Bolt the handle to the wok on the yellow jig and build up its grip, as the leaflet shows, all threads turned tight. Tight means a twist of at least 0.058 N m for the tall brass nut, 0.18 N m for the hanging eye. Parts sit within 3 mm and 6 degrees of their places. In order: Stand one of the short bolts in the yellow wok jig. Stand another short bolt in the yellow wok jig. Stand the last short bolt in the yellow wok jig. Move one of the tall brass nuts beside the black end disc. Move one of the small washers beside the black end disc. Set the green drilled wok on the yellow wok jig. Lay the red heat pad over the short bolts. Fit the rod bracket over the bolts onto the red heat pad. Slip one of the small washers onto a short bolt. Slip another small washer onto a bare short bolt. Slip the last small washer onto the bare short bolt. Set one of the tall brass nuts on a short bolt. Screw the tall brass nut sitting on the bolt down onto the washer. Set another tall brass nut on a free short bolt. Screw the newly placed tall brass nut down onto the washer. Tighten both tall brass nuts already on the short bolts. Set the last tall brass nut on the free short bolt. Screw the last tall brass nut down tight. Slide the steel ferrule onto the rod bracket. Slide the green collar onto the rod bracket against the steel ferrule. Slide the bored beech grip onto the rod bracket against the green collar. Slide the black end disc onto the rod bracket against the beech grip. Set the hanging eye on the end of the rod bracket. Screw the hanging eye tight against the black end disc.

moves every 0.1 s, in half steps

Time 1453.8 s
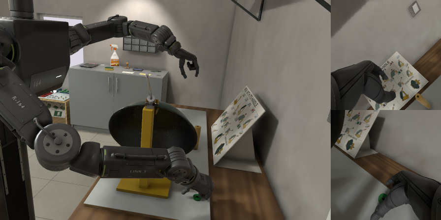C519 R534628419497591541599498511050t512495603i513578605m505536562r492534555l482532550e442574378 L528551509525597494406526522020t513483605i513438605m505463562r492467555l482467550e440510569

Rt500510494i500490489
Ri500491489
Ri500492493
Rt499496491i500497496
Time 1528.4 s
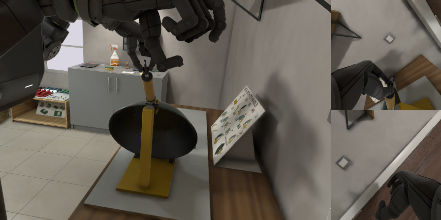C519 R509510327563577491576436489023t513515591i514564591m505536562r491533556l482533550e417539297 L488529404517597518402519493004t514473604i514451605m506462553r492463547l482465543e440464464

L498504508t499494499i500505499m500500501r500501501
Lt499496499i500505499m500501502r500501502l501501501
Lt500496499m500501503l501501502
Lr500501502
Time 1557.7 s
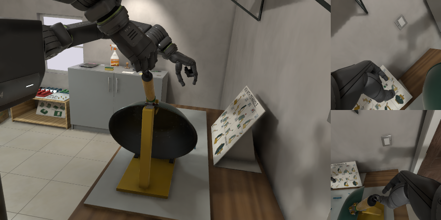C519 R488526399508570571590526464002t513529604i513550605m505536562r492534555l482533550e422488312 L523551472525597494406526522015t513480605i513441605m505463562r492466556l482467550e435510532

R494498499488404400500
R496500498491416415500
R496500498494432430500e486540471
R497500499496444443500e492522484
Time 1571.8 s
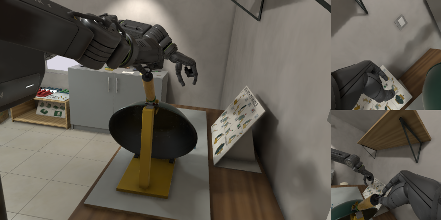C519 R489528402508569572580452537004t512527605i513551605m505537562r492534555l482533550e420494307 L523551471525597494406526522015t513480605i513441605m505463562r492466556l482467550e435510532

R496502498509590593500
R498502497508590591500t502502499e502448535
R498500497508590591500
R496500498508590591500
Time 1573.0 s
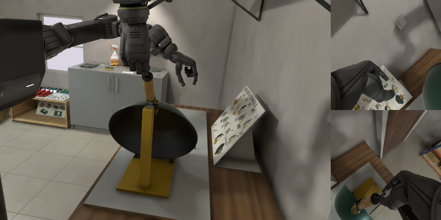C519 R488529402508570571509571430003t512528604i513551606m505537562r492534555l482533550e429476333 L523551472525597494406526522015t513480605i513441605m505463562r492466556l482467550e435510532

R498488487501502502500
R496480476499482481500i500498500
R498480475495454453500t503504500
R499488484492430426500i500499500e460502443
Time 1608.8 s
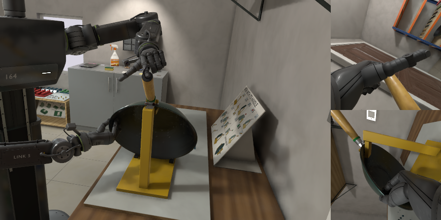C519 R460587456527456586594530486000t513532604i518544606m504544605r489544602l477543592e361588388 L493539413534575442510558581045t600495547i525408602m504466553r491468550l482468548e478505531

L499500498502524525500t502498495
L501500497502524525500t501498495
Rt503512495i499495498m500498499r501496498 L501500497502526525500t501498495
L499498498502520521500t501498497
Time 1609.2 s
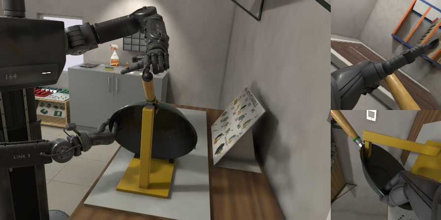C519 R460587456527456586594530486000t513532604i518544606m504544605r489544602l477543592e361588388 L493540413516579440513558580042t602492541i524408602m504466553r491468550l482468548e477500528

L497498499502512513500
hold
Rt502512496r500497498l501500500 Lt501499497
Lt501498496
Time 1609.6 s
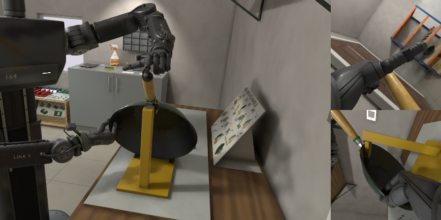C519 R460587456527456586594530486000t514532604i518543606m504544605r490544602l477543591e361588388 L493540413506580440514559580040t603491539i524409603m504466553r491468550l482468548e477498526

Lt501498496
Lt501498496
hold
Rr501498499l499500500
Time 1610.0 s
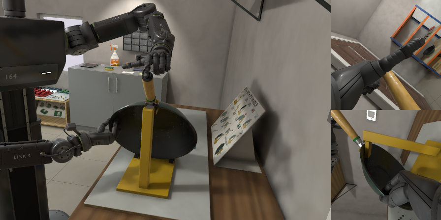C519 R460587456527456586594530486000t514532604i518543606m504544605r490544601l477543592e361588388 L493540413506580440514559580037t604488533i524409603m504466553r491468550l482468548e477498526

hold
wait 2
L497500499501510509500
L499500498501518519500
R496498501502500499500 L499500498502526525500e507504467
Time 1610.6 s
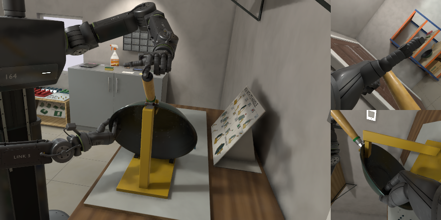C519 R460587456527456586594530486000t514532604i518543606m504544605r490544601l477543592e361588388 L493540412501580440515559579038t604488533i524409603m504466553r491468550l482468548e477497524

L498500497503526527500
L497500499502518518500
hold
L496498501501504504500
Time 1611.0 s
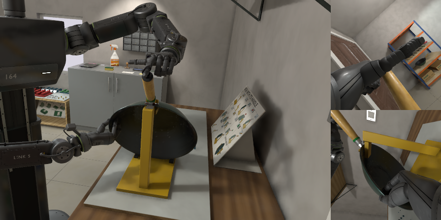C519 R460587456527455585594530486000t514532604i518543606m504544605r490544601l477543592e361588388 L493541412485580442517560578038t604488533i524409603m504466553r491468550l482468548e478498520

hold
hold
hold
hold
L497498499500508507500e508518490
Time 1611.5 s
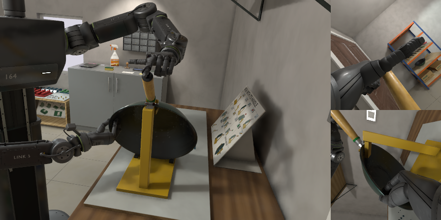C519 R460587456527455585594530486000t514532604i518543606m504544605r490544601l477543592e361588388 L493541412483580443517559579037t604488533i524409603m504466553r491468550l482468548e478498520

L497500499500514514500
L499502498502520521500i500499500e516538473
L498502497501522523500
L498502497501522523500e514542464
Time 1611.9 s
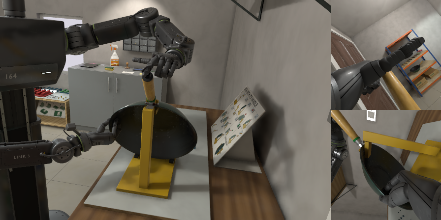C519 R460587456527455585594530486000t514532604i518543606m504544605r490544601l477543592e361588388 L492541412468578446519561577037t604488533i524409603m504466553r491468550l482468548e480502517

Rt501512496r500499500 L496502498503520522500e513540465
L496502498501514516500
L497500499501508509500
hold
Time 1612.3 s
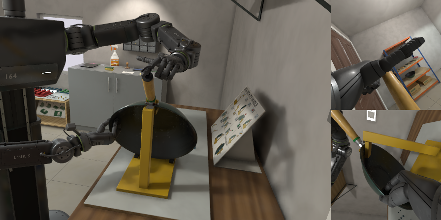C519 R460587456527455585594530486000t514532604i518544606m504544605r490544602l477543592e361588388 L492541412458575450520562576037t604488533i523409603m504466553r491468550l482468548e481507513

hold
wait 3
L497500499501508509500
L496502498501516516500
L495502496503522522500
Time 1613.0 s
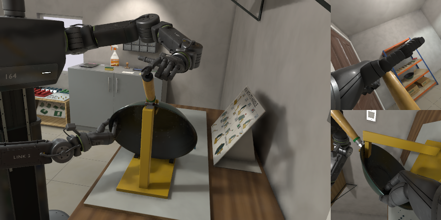C519 R460587456527455585594530486000t513532604i518544606m504544605r490544602l477543592e361588388 L492541411453574452521562575037t604488533i523409603m504466553r491468550l482468548e482508511

L495504496502524525500
L495502496502524525500
R497498502 L495504496504522524500e499546445
L496502498502516518500
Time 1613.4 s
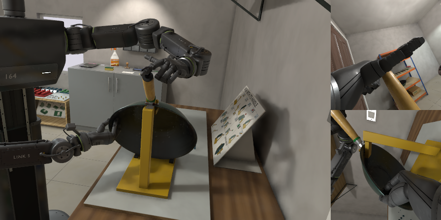C519 R460587456527455585594530486000t514532604i518544606m504544605r490544602l477543592e361588388 L492542411440568459522564573037t604488533i523409603m504466553r491468550l482468548e482514502

hold
hold
L496500501
hold
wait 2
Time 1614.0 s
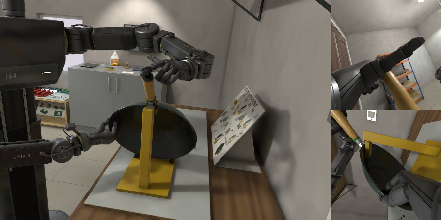C519 R460587456527455585594530486000t514532604i518544606m504544605r490544602l477543592e361588388 L491542411434565462522565573037t604488533i523409603m504466553r491468550l482468548e482516500

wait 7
L496498501500494493500
L497498502500488486500
L497496502499482481500
L498496504498480479500
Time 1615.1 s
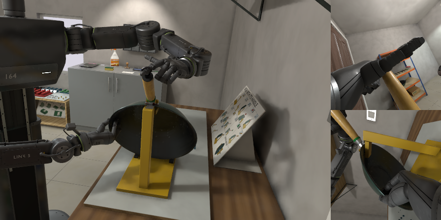C519 R460587456527455585594530486000t514532604i518544606m504544605r490544602l477543592e361588388 L491542411439568459522564574038t604488533i524408603m504466553r491468550l482468548e482514504

L498496504497478478500i499500500
L498496504497478478500i499500500
L497496502
Rt500513495l500499500 L497496502
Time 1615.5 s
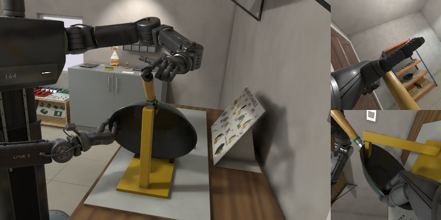C519 R460587456527455585594530486000t514532604i518544606m504544605r490544602l477543592e361588388 L492542411454574451520562575038t604488533i524408603m504466553r491468550l482468548e482510512

L497498502501498497500
hold
L496498501
hold
hold
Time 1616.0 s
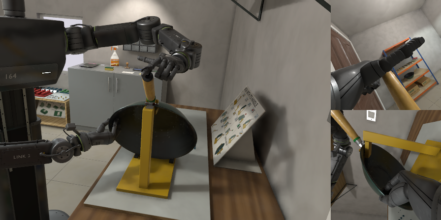C519 R460587456527455585594530486000t513532604i518544606m504544605r490544602l477543592e361588388 L492541411456575451520562576038t604488533i523408603m504466553r491468550l482468548e482510513

L497498502498494494500
L497496502498488487500
L496496505498482482500
L496494505498480479500
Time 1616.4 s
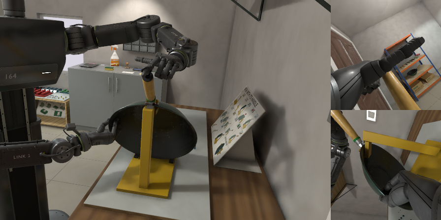C519 R460587456527455585594530486000t513532604i518544606m504544605r490544602l477543592e361588388 L492541411463577448520562576038t604488533i523408603m504466553r491468550l482468548e482509516

L496496505498480479500
L498494504498482482500
L497496502498488487500
hold
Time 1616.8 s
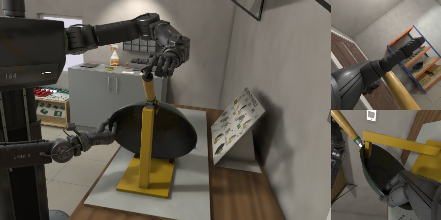C519 R460587456527455585594530486000t513532604i518544606m504544605r490544602l477543592e361588388 L493541412478579443518560578038t604488533i523408603m504466553r491468550l482468548e481507521

L496498501
hold
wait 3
L497498502499490491500
L496494505499484484500
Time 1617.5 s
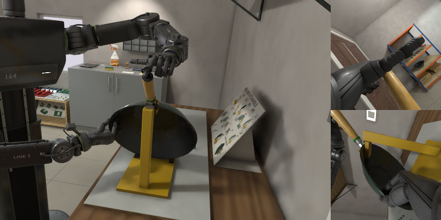C519 R460587456527455585594530486000t513532604i518544606m504544605r490544602l477543592e361588388 L493541412482580443517560578038t604488533i523408603m504466553r491468550l482468548e481506522

L496486512498482482500
L498476523498488487500
L500468529
L501464533
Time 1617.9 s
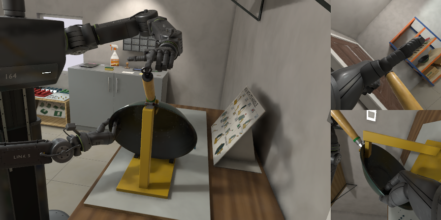C519 R460587456527455585594530486000t513532604i518544606m504544605r490544602l477543592e361588388 L494537415492580441516560579038t604488533i523408603m504466553r491468550l482468548e479503527

L501466533
L500470529
L499480520
L498488508
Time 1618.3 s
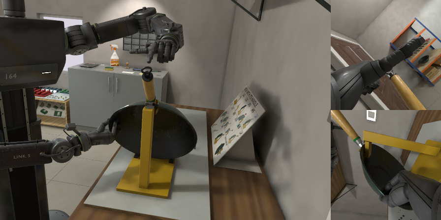C519 R460587456527455585594530486000t513532604i518544606m504544605r490544602l477543592e361588388 L494533420492580441516560579038t604488533i523408603m504466553r491468550l482468548e477501532

hold
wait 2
Lt500499500
Lt500494503i500495498m500501505r500500501
Lt491467516i500488494m500497527r500502513l500501503
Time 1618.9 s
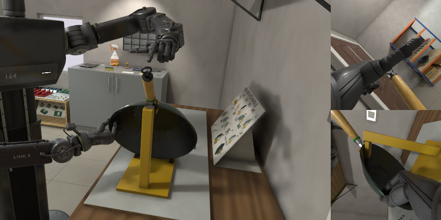C519 R460587456527455585594530486000t513532604i518544606m504544605r490544602l477543592e361588388 L494533420491580441516560579037t604486533i523407602m504467554r491468550l482468548e477501532

Lt473444525i499480487m499463551r498483544l497496525
Lt447435525i499480485m499414534r495437547l488466540
Li499483484m499409505r494410518l487434524
Lt468476505i500490490r495426490l489436503
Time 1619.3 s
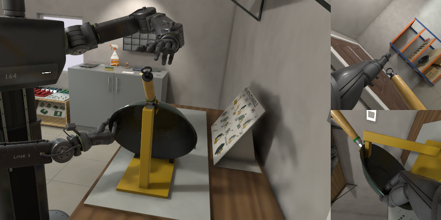C519 R460587456527455585594530486000t513532604i518544606m504544605r490544602l477543592e361588388 L494533420491580441516559579023t558419563i522382585m503384597r486399598l472423587e477501532

Lt486491500l491463488
Lt492496500m500493494r500490491l498488492
L496498501500498500500i499503504r500497497l498494494
Li498502503l499496496
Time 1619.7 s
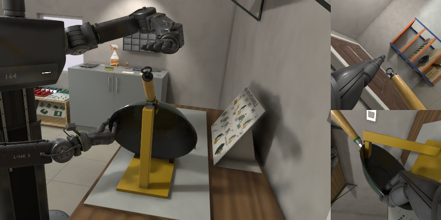C519 R460587456527455585594530486000t513532604i518544606m504544605r490544602l477543592e361588388 L494533420492580441516560579024t547413563i522381583m503371586r485380583l467399574e477501532

hold
Li498502502
Li499503503
Li499503503
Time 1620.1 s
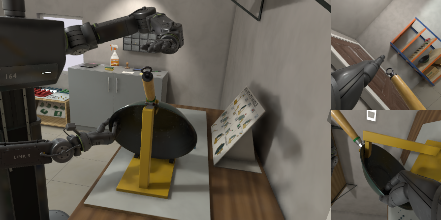C519 R460587456527455585594530486000t513532604i518544606m504544605r490544602l477543592e361588388 L494533420492580441516560579022t547413563i520384587m503371586r485380583l467398573e477500532

Li499503503
Li499503503
Li500503503
Li500503503
Li500503502
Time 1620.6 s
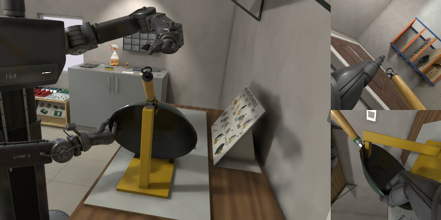C519 R460587456527455585594530486000t513532604i518544606m504544605r490544602l477543592e361588388 L494533420492580441516560579020t547413563i519389592m503371586r485380583l467398573e477500532

Li500503502
Li500504503
Li500504503
Li500504503
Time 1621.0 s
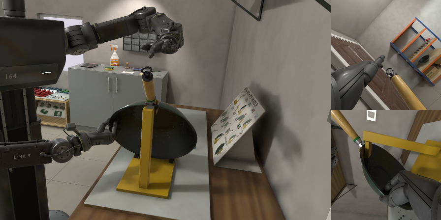C519 R460587456527455585594530486000t513532604i518544606m504544605r490544602l477543592e361588388 L494533420492580441516560579017t547413563i519396597m503371586r485380583l467398573e477500532

L494498502499496503500
L490500499499490510500i500503502
L483500499496482519500
L479502497496476527500i500502501
